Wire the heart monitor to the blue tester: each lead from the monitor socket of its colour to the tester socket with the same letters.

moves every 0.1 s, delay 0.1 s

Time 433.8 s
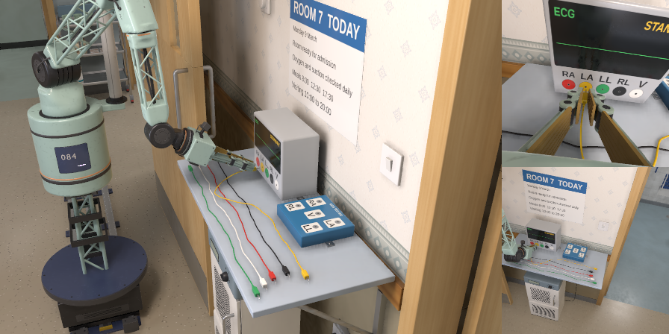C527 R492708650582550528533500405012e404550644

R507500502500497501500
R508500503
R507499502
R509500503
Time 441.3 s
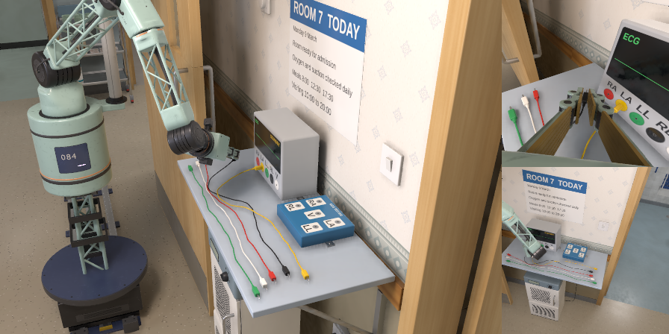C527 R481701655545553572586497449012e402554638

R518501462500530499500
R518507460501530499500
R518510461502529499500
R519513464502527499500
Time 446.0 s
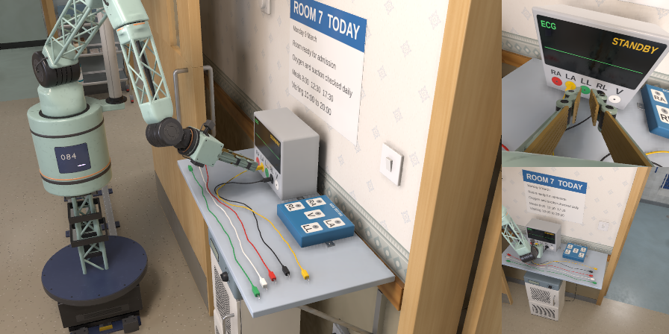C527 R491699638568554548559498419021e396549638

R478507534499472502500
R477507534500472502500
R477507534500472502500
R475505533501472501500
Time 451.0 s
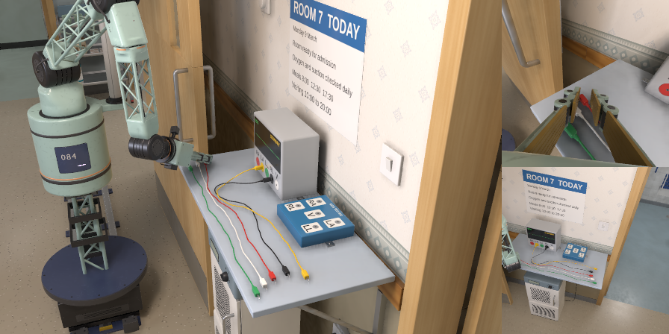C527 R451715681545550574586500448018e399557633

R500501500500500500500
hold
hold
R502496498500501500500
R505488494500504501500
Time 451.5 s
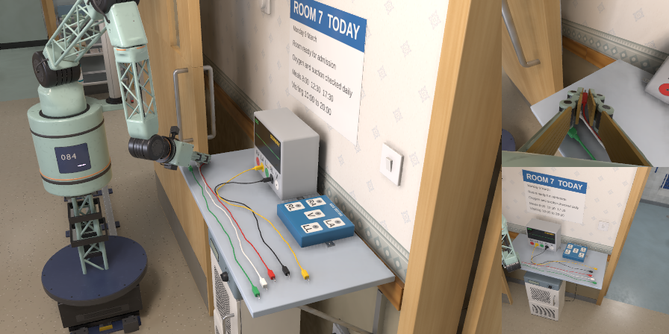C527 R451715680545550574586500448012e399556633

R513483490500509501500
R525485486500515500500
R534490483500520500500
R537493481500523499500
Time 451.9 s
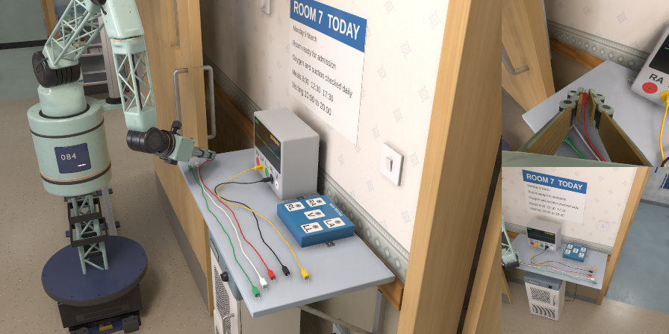C527 R459709675555551566576501435012e397550637

R536496479500524499500
R535498475499524498500
R533498475499523498500
R533498477499521499500
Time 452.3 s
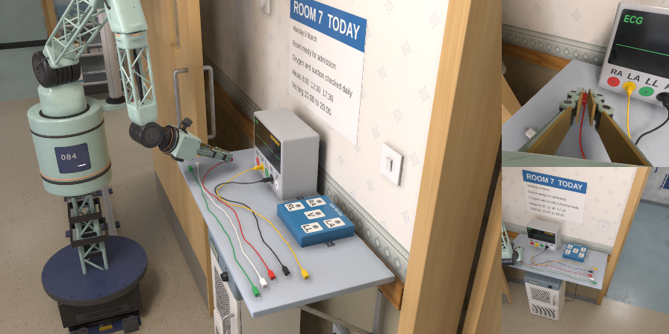C527 R475707666574550544551501414012e400548642

R531499485499516499500
R526499494499510499500
R516499500499505499500
R507499501
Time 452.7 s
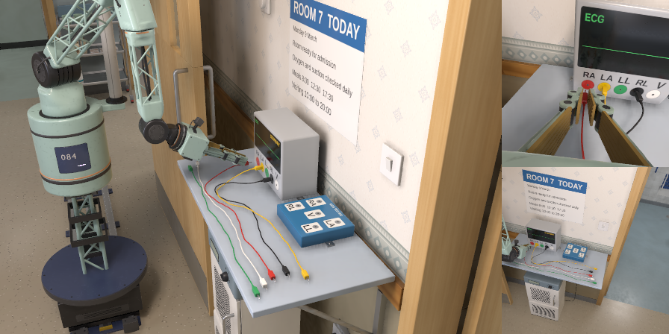C527 R486707661581550530534501406012e405548647

hold
hold
hold
hold
hold
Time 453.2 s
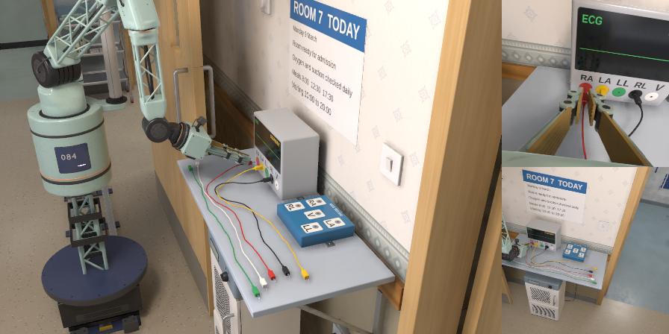C527 R488707661582549528533500405012e406548648

R503501501500501501500
R506501503
R507500503499501501500
R507500502
R509500503
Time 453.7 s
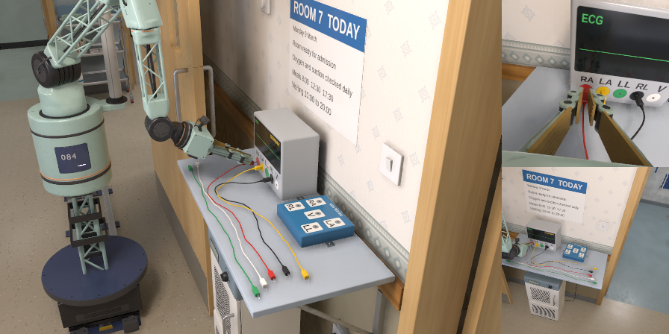C527 R490707662582550527531500405012e408547651

R511500504
R512500504
R513500504
hold
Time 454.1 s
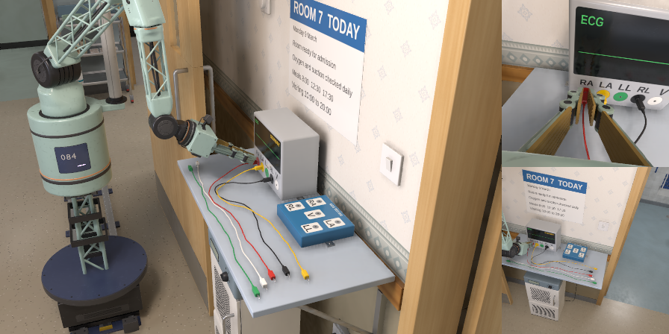C527 R493707663581552527531500405012e409547653

hold
R508500502
hold
R507500502
R503500501
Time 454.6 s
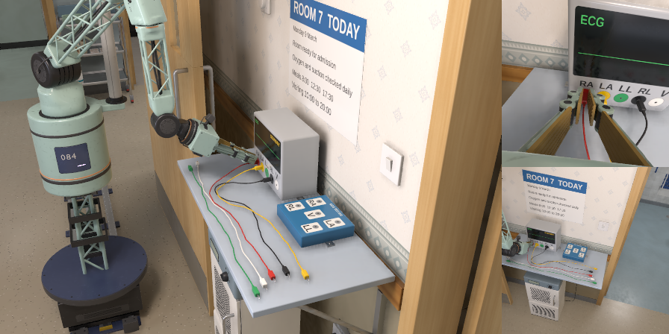C527 R494707663581552527531500405012e409546654

R500500500
R499500500
hold
hold
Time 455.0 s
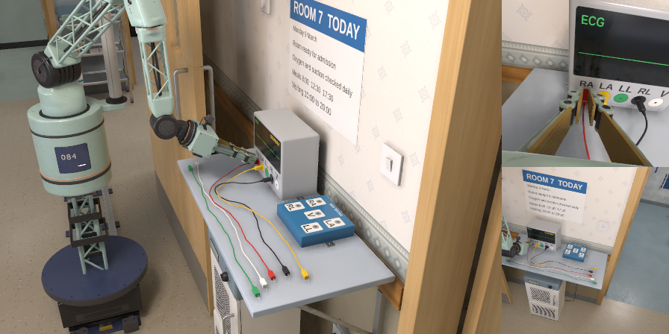C527 R493707663582551527531500405012e410547653

R499500500500499500510
R499500500500499500509
hold
hold
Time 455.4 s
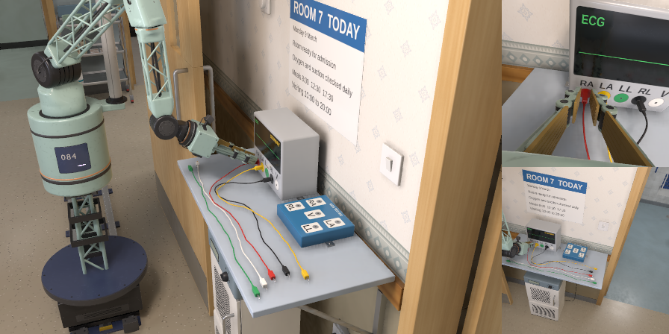C527 R493707663582551527532500405022e409547653

hold
hold
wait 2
R494493498
R488486494
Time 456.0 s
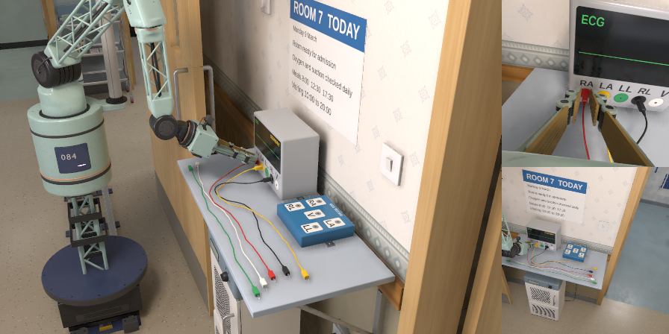C527 R492706663582551527532500405021e408546652

R487482482
R493484469
R505492458
R515500452501499499500
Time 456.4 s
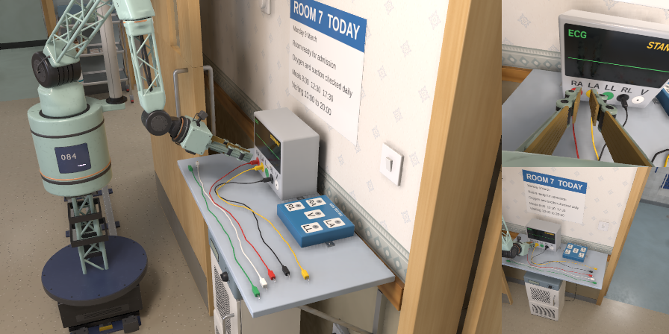C527 R490699650582551527532500405021e400542648

R518503450
R514501452
R513503466
R515509479
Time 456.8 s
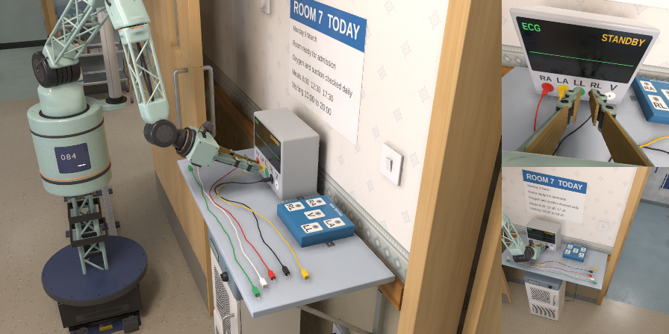C527 R497701631581550530534501406021e398549639

R513511492
R511511500
R510510504
R508508504
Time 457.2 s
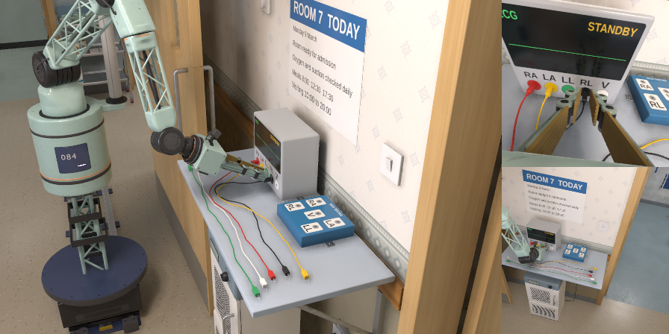C527 R502706630582550529533501406021e402554638

R505506502
R504504502
hold
hold
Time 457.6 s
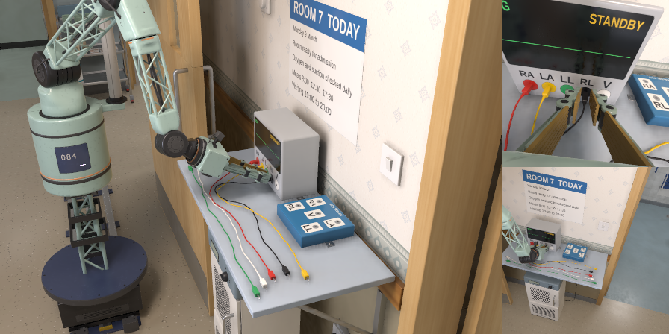C527 R504708630582550528532500405021e404556638

hold
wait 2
R500500500500500500479
hold
hold
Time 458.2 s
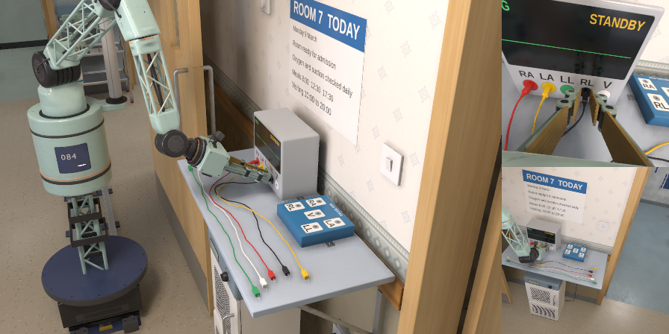C527 R504707630582550528532500405021e404556638

hold
hold
hold
R501500500
R503500501
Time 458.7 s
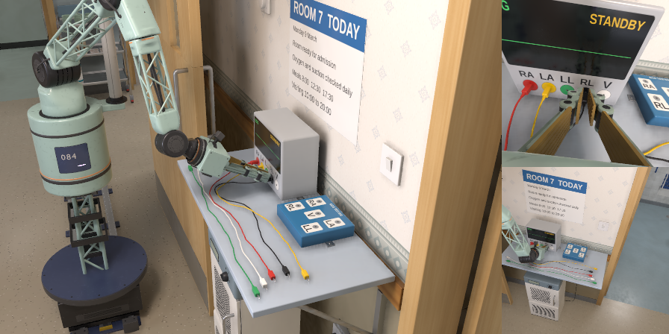C527 R504707630582550528532500405012e404556638

R506499502
R510500503
R511500503
hold
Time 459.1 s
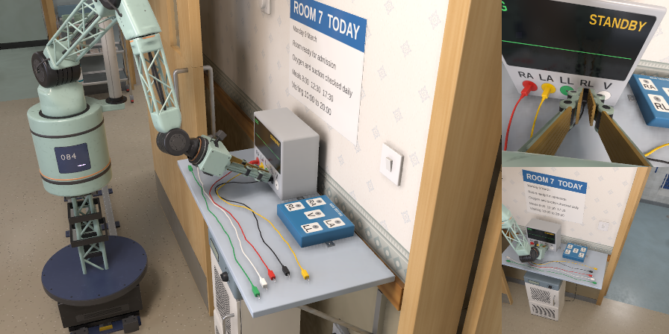C527 R505707631581551528532500405012e404555640

hold
R503500500
R499500499
hold
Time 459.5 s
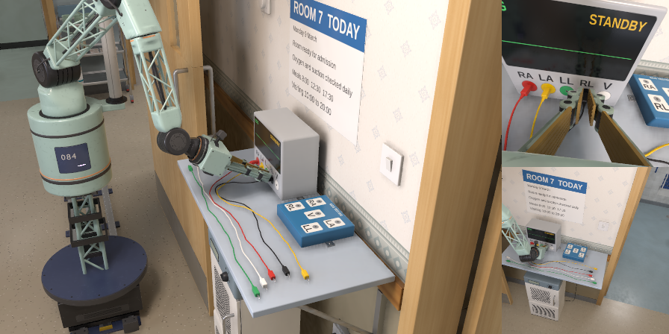C527 R505707631582551528532500405012e404555639

hold
R500500501500500500510
R500500500500500500509
hold
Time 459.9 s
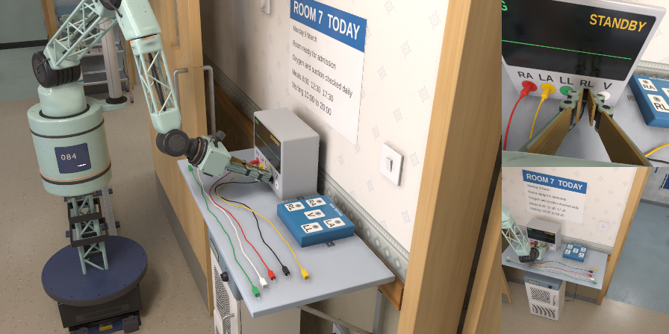C527 R505707631582550528532500405019e404556639

hold
hold
hold
R492491498
R484483493498498500500
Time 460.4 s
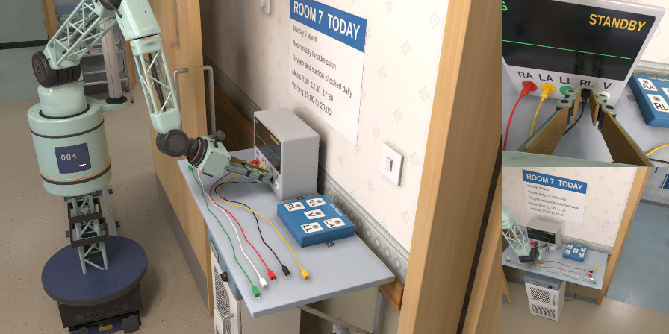C527 R504707630582550528532500405021e403555639

R479479485491490501500
R481483477484482503500
R486489471479476504500
R492495470476473505500
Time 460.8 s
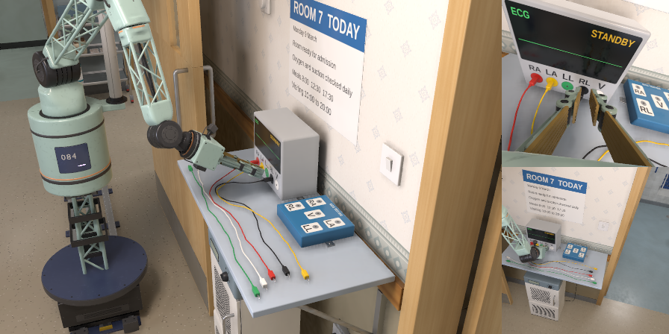C527 R497700624577555532545488411021e396548638

R497500470474471505500
R499501471473471505500
R500503471474472505500
R501504472474471506500
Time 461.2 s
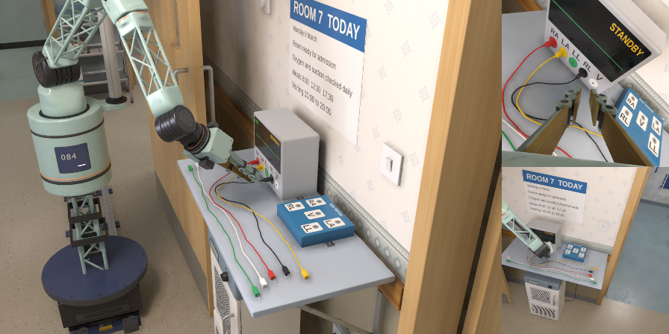C527 R495698611558572537577464448021e395548637

R501504471475470506500
R503504473477469506500
R502505474479468508500
R502504474480467509500
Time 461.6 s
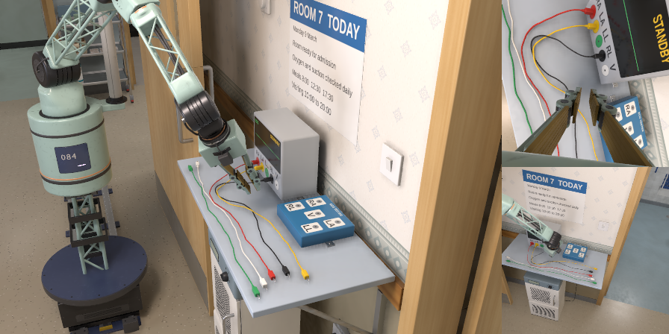C527 R495700597533589530592462510021e403554639

R503504475481466510500
R502504475481466510500
R502504476482466511500
R502503476483465512500
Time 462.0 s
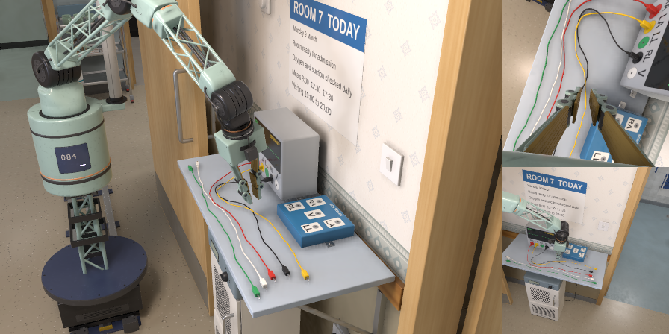C527 R495701586509598516576483562021e413562643

R503504477484465514500
R502503479484465514500
R503503479483464514500
R503503479483464514500
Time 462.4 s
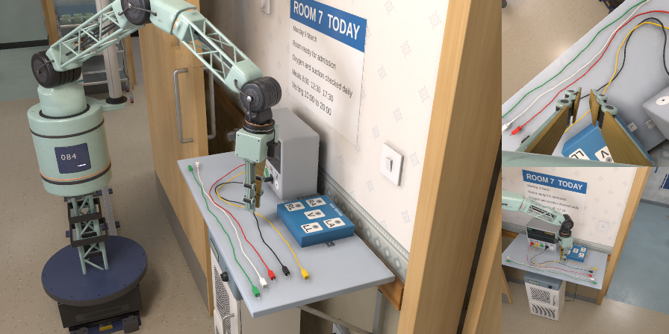C527 R496702577490599497540507591021e421568647

R503502479484465514500
R503502478484465514500
R504502477484465514500
R505502477484465515500
